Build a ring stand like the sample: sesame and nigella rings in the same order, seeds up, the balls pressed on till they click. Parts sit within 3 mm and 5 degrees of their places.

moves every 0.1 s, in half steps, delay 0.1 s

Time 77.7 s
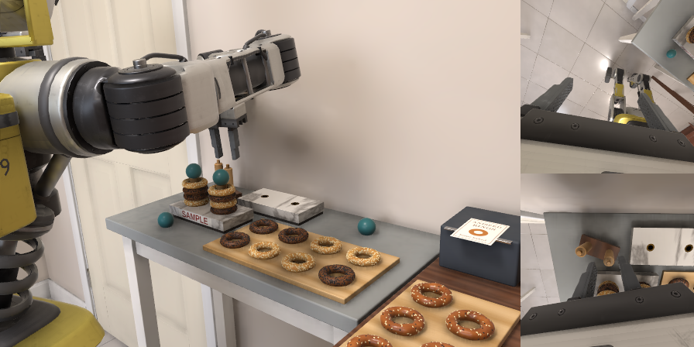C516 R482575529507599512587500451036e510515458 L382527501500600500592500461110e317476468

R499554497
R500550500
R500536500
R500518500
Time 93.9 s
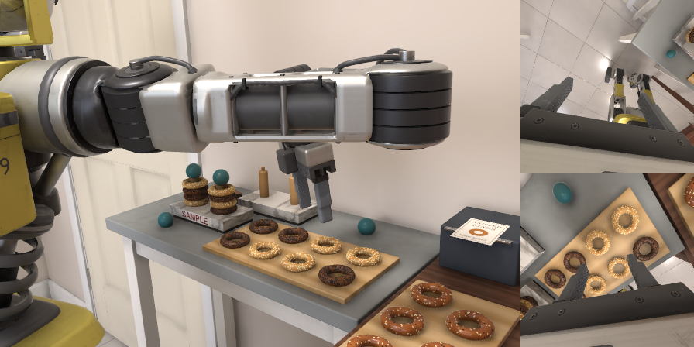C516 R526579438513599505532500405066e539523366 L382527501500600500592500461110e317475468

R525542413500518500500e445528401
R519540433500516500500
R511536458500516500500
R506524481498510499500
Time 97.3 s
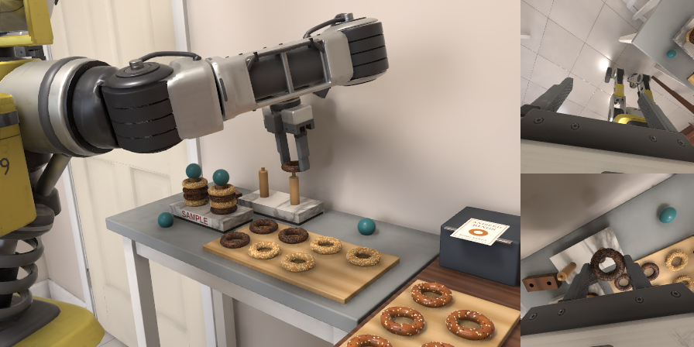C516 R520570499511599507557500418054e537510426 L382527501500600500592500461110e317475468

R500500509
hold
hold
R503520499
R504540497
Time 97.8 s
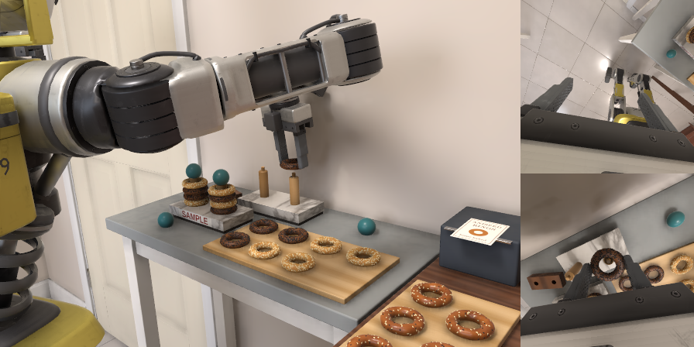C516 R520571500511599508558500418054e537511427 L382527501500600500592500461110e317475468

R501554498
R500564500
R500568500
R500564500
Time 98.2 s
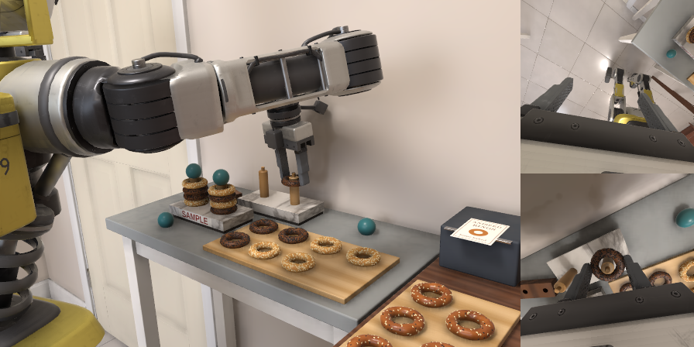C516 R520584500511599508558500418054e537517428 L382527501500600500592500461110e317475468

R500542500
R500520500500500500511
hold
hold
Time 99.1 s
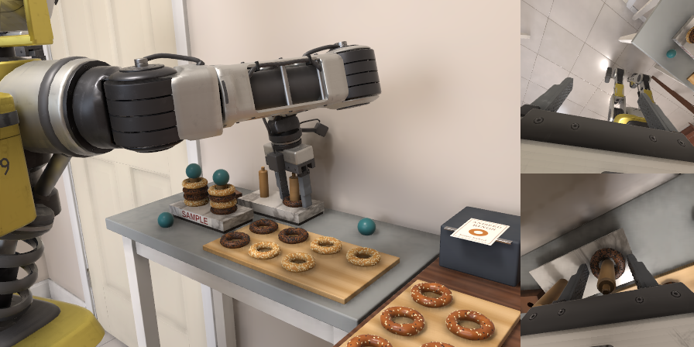C516 R520589500512599508557500418065e537519429 L382527501500600500592500461110e317475468

R504420493502510496500e503458486
R509412480500512496500
R517420457500514496500
R526440437502514496500
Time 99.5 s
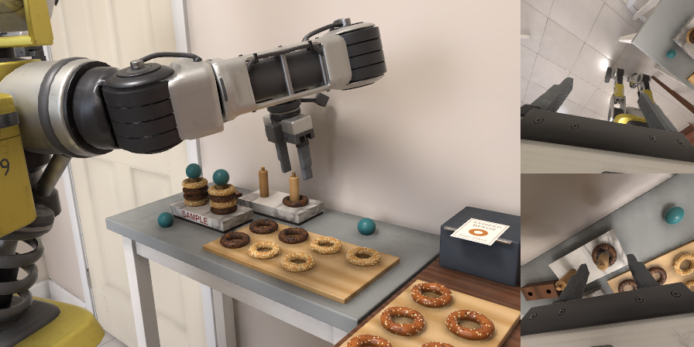C516 R522571495516598508550499413065e539510423 L381527501500600500592500461110e317476468

R533472420502514496500
R536502410500512496500
R537522408500512496500
R536530410502514496500
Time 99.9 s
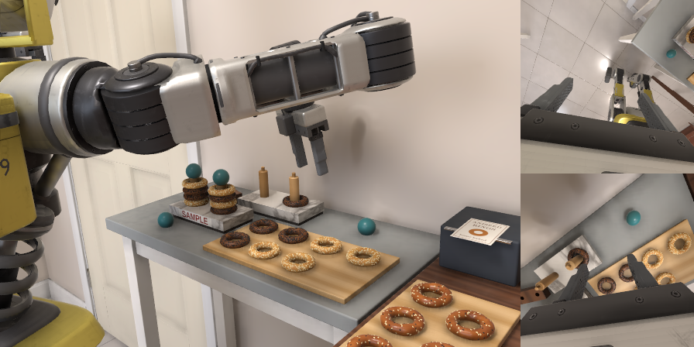C516 R531571473520598508540500408065e544512403 L382527501500600500592500461110e317476468

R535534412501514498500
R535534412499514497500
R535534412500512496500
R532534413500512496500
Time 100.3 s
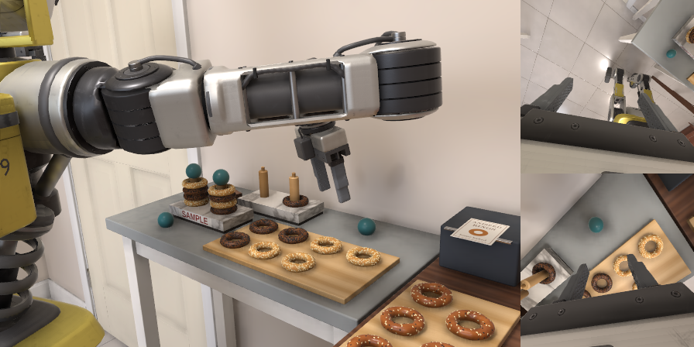C516 R537577456523597507531500405065e544519382 L382527501500600500592500461110e317476468

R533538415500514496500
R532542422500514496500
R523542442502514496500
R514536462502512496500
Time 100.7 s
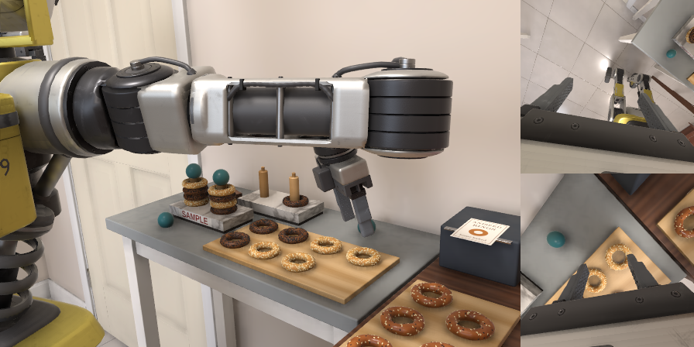C516 R544586439526596505521500402065e539523365 L382527501500600500592500461110e317476468

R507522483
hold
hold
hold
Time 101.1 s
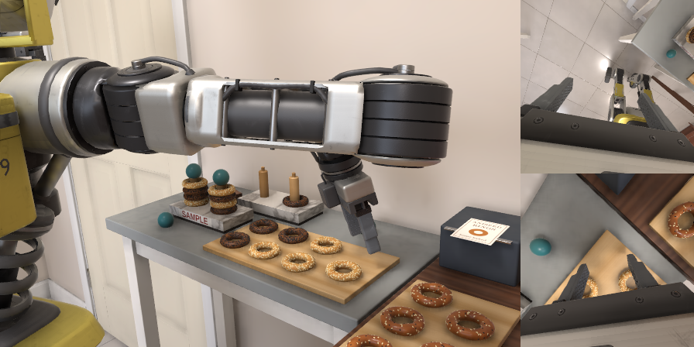C516 R545589437527596505519500402065e538524364 L382527501500600500592500461110e317476468

hold
hold
R485494482500498504500
R466488463497494510500
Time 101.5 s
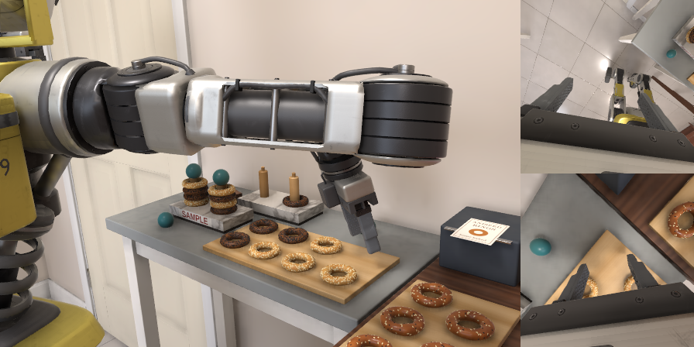C516 R543589436526596505519500402065e537524362 L382527501500600500592500461110e317476468

R454484450496494511500
R450488445496492511500e464518444
R460506457498492512500
R475522475498494512500
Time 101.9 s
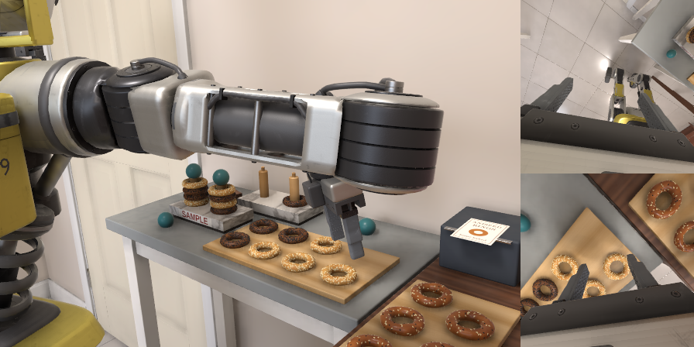C516 R534587425517598504525500403065e530527351 L382527501500600500592500461110e317475468

R489520487498496508500
hold
hold
hold
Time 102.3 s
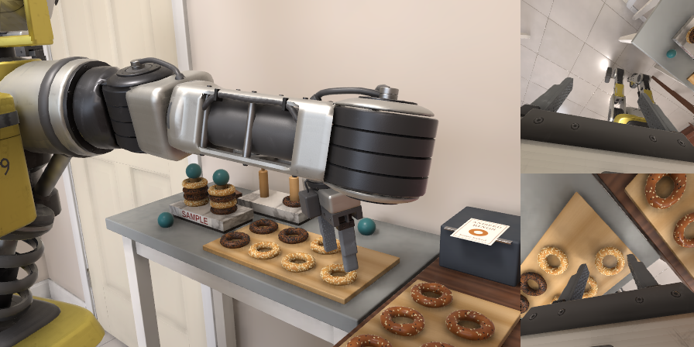C516 R532589424514599504527500404065e529527350 L382527501500600500592500461110e317475468

R497510496
R497522494
R497524494
R499522497500500500496
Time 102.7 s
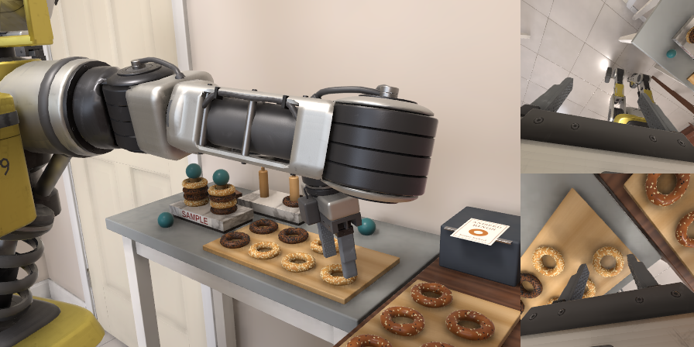C516 R532593423514599504527500404065e529527349 L382527501500600500592500461110e317476468

R500516500
R500512500500500500496
R500506500
R500502500500500500496
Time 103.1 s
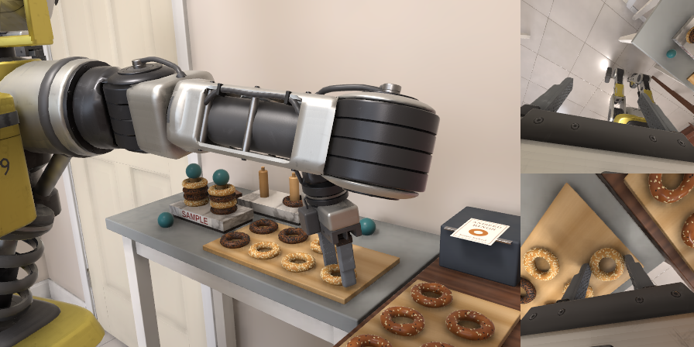C516 R532596422513599504527500404058e529526350 L382527501500600500592500461110e317476468

hold
R499500502500500500496
hold
R500500500
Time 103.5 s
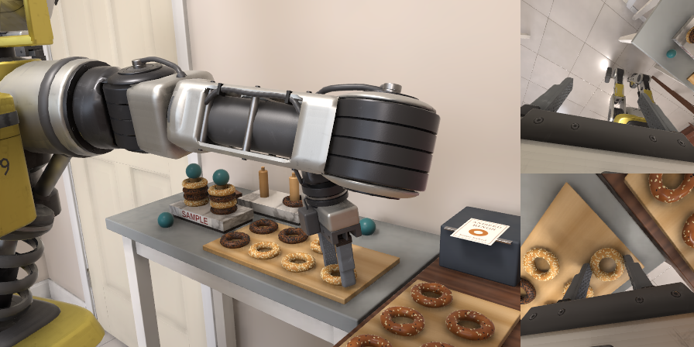C516 R531596423514599504526500404055e530526350 L382527501500600500592500461110e317476468

R500496500
R499470506500498500500
R498444517500494500500
R494440549500492500500
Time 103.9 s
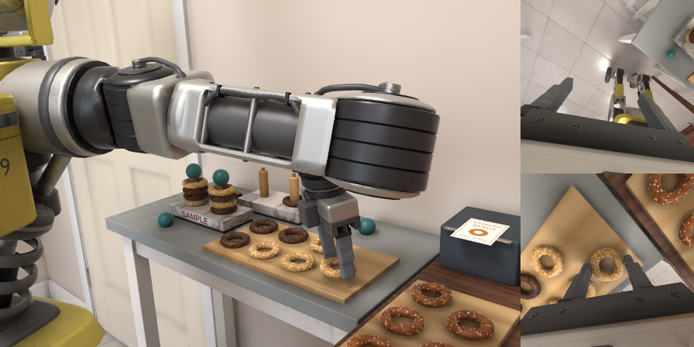C516 R531589424513599504529500404055e530526351 L382527501500600500592500461110e317475468

R488448580500492500500
R486460600498492499500
R485470603500492500500
R484476605502492501500e532466616
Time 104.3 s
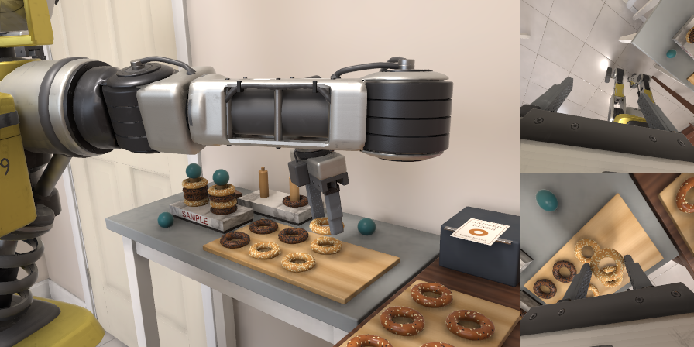C516 R528580444513599504534499406055e541521373 L382527501500600500592500461110e317475468

R484478608502490501500e522464619
R484480608500490500500e511466618
R484480605500490500500e500472612
R484480605503492499500e492474603
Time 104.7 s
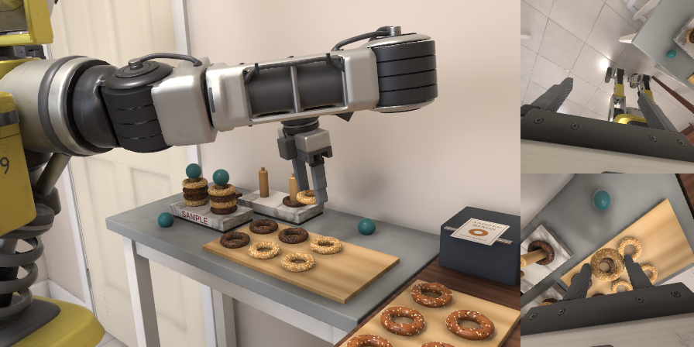C516 R525575468513599505541499409055e544514399 L382527501500600500592500461110e317475468

R484480605503492499500e483480602
R485480606500490500500e476482598
R485482601500490500500
R488490585503492499500
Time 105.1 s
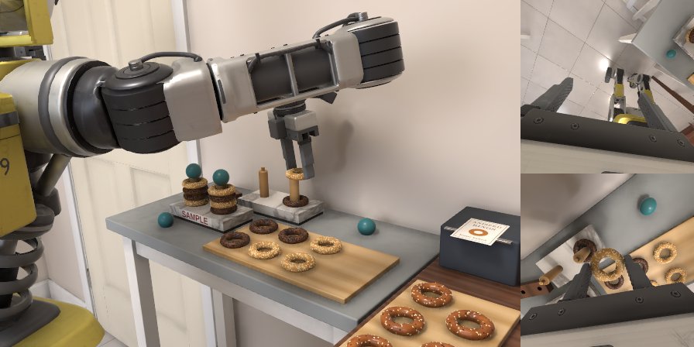C516 R521571491512599506547499412055e539510421 L382527501500600500592500461110e317475468

R490496560503492499500
R496500532
R500500509500498500500
hold
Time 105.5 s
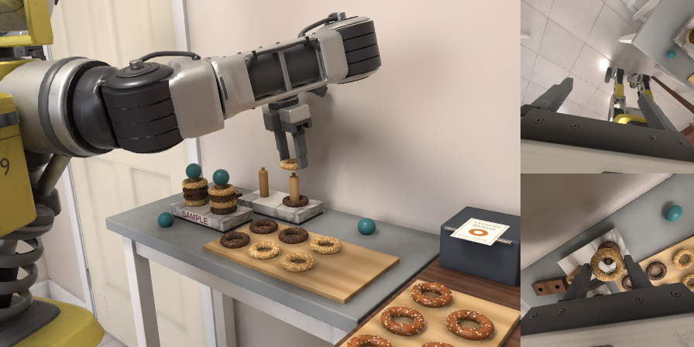C516 R520570500512599507550500414055e536510428 L382527501500600500592500461110e317475468

hold
R500500500
hold
R500510500
R501528498
R501544498
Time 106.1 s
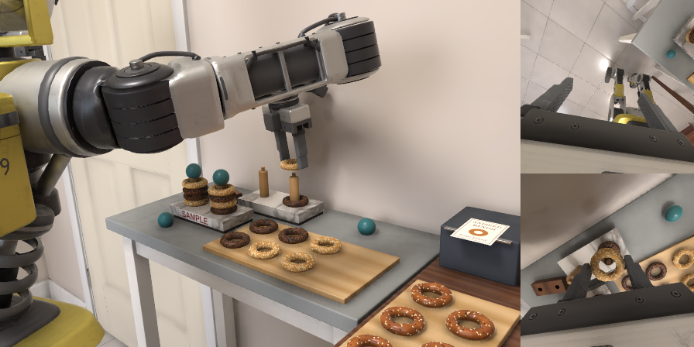C516 R520572500512599507550500414055e536511428 L382527501500600500592500461110e317475468

R501550498
R500552500
R500552500
R500542500
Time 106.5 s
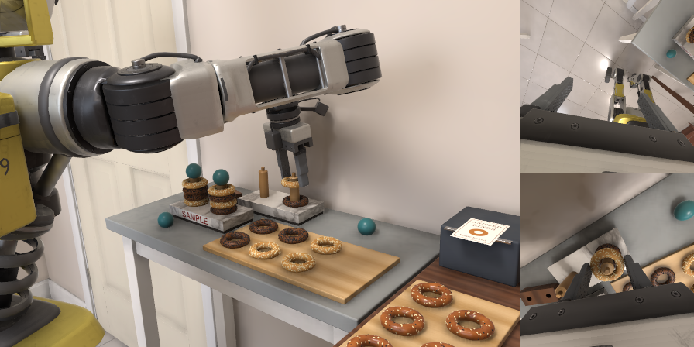C516 R520585499512599507550499414055e536516429 L382527501500600500592500461110e317475468

R500524500
R500510500500500500510
hold
hold
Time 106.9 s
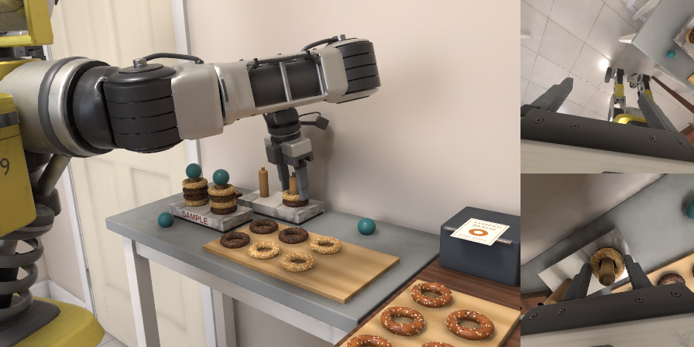C516 R520588499512599507550499414065e536517429 L382527501500600500592500461110e317475468

hold
hold
hold
R496474498500506500500
R490452490500512500500
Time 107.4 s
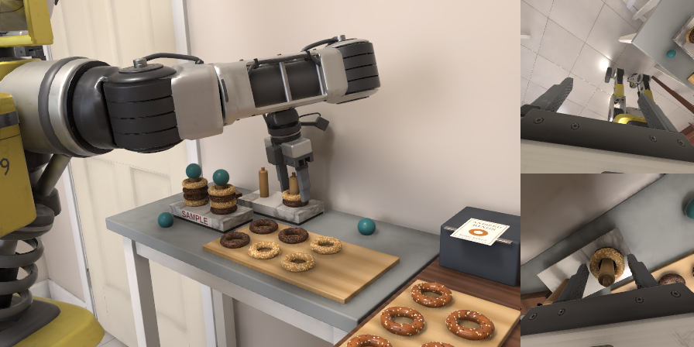C516 R520586499512599506549499413065e536516429 L382527501500600500592500461110e317476468

R468462462500518500500e508472477
R447486434500522500500
R439500423500524500500
R436506422500526500500
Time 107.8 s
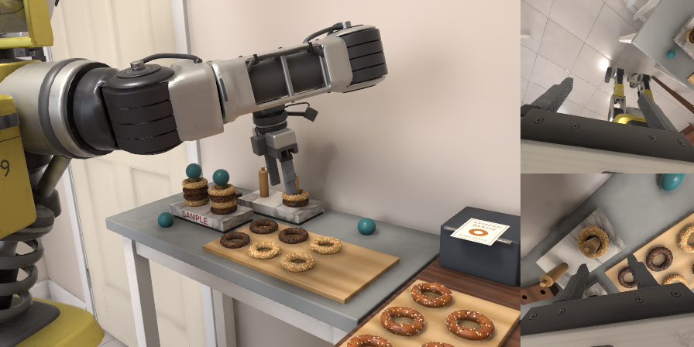C516 R510581487513599505535500406065e538513424 L382527501500600500592500461110e317476468

R436510422500526500500
R438512422499524502500
R437518424499524502500
R441522429500526500500
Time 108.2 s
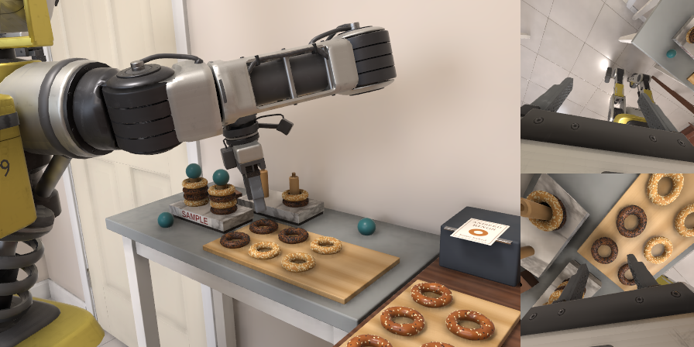C516 R494585468514599503514501401065e540514421 L382527501500600500592500461110e317476468

R456528446498526499500e497508514
R473530467499522502500e495508513
R485520485499514502500
R496506495
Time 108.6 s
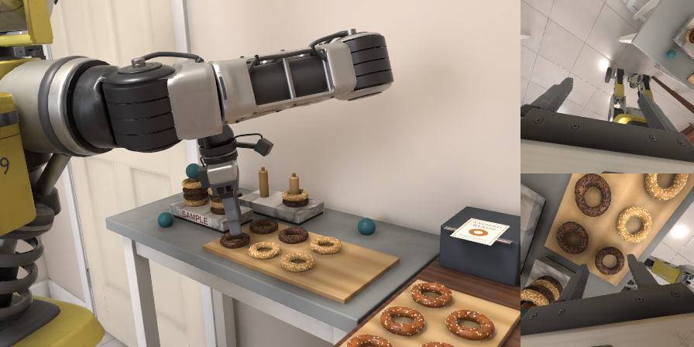C516 R489589462514599500501500400065e539516423 L382528501500600500592500461110e317476468

hold
hold
R500520500
R499538502500500500496
R498532499
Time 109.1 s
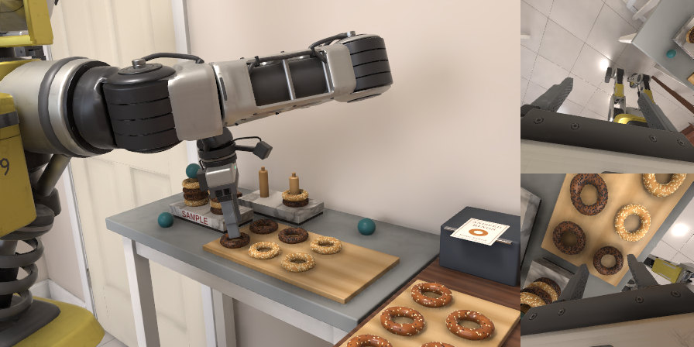C516 R489592462514599500500500400065e539518424 L382527501500600500592500461110e317476468

R500516500500500500496
R500508500
R500502500500500500496
hold
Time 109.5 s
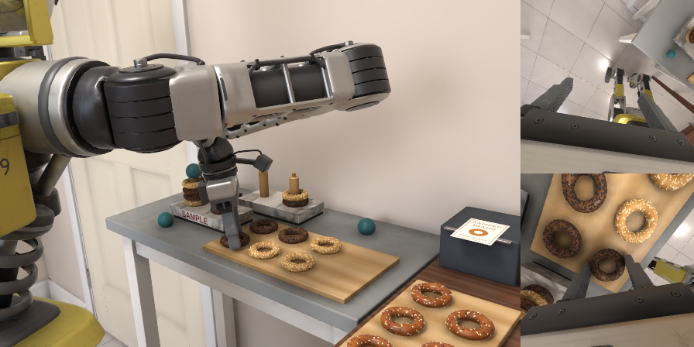C516 R489596462514599500500500400056e539519425 L382527501500600500592500461110e317476468

hold
R503470504500492500500
R509442512500484500496
R527432533500480500500
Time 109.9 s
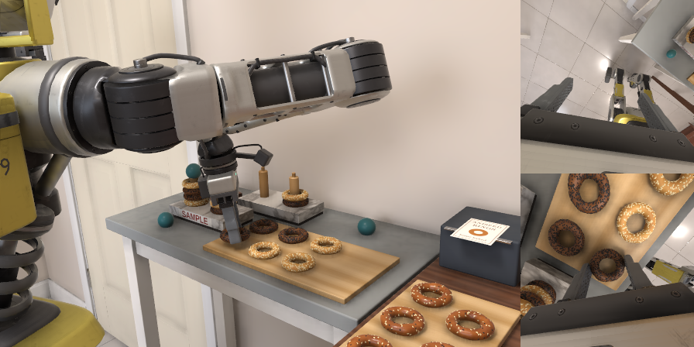C516 R490588464514599501508500400055e539516423 L382527501500600500592500461110e317475468

R545436555500478500500
R557444567500478500500
R562454575500476500500e499480497
R564460578500476500500e492478510
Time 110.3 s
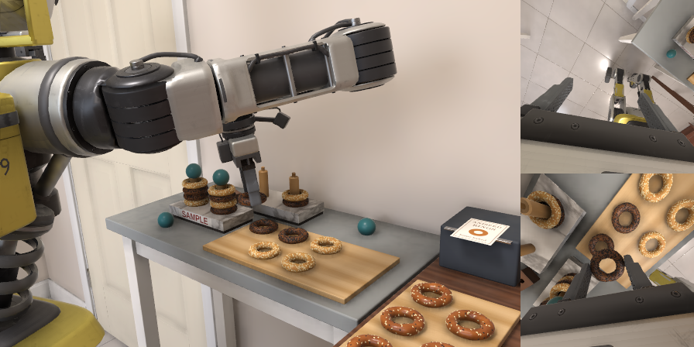C516 R501577477513599503523500403055e539511421 L382527501500600500592500461110e317475468

R564462578501476498500e491486516
R565466577501476498500e491494520
R562474575500476500500e488494526
R549492561500474500500
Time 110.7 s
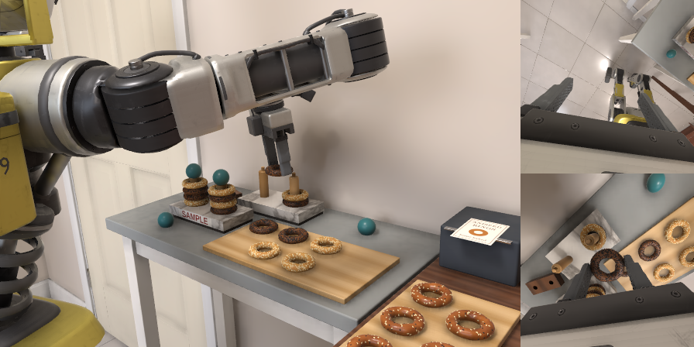C516 R517569496512599505543500410055e537508425 L382527501500600500592500461110e317475468

R534508542501476498500
R518510521501486498500
hold
hold
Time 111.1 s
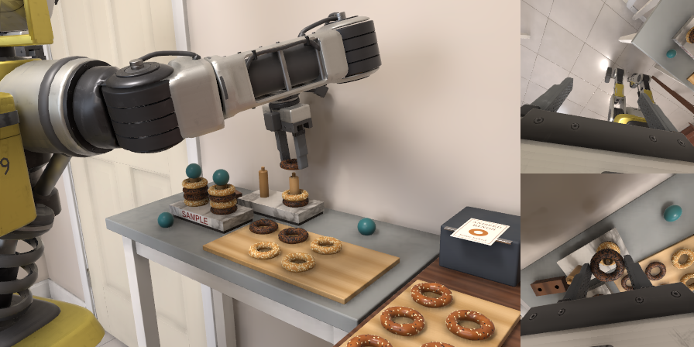C516 R520571500512599507551499414055e536509428 L382527501500600500592500461110e317475468

hold
R500518500
R500536500
R501542498
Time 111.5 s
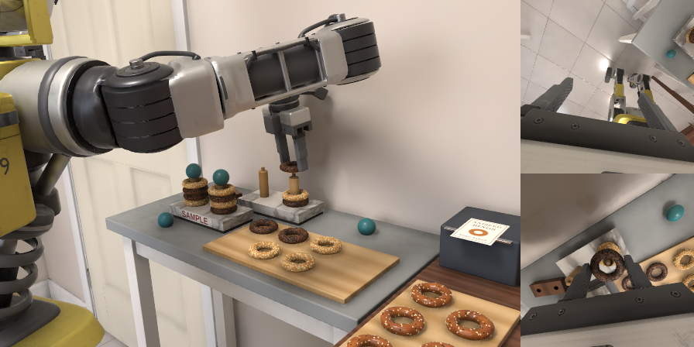C516 R520575500512599506550499414055e536511428 L382527501500600500592500461110e317475468

R500538500
R500538500
R500534500
R501526498
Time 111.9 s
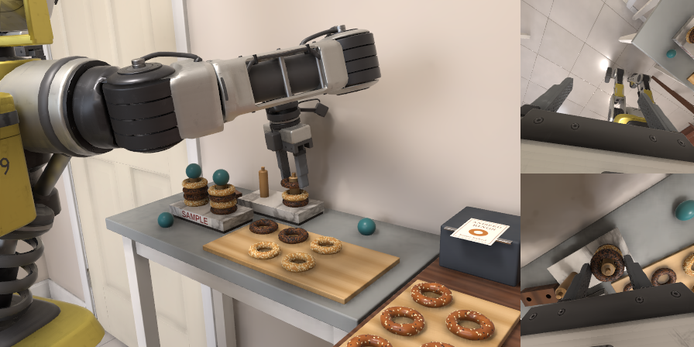C516 R520583500512599506550499414055e536515429 L382527501500600500592500461110e317475468

R500514500502500501511
hold
hold
R500500500
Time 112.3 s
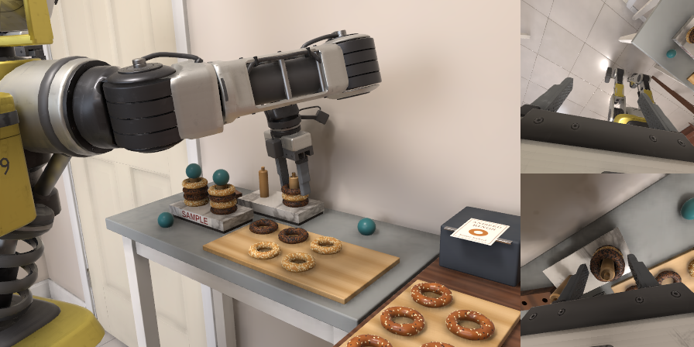C516 R520585500512599507550500414066e536516429 L382527501500600500592500461110e317475468

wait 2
R500474500500504500500
R500446496500510500500
R498436470500514500500
R496444441498516499500
